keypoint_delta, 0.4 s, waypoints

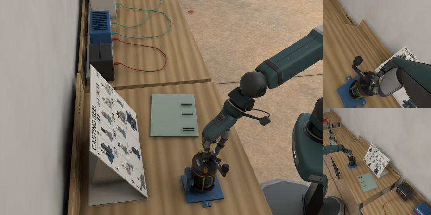R 159 786 690, -1 100 -1, -91 -1 -42, 5, tips 15 32 124, 16 60 125, 7 44 65. Base. Camera 969, 0 66 75, 100 0 0

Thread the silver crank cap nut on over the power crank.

R504502519501501501492500498t500500500i500500500m500500501 B500500500
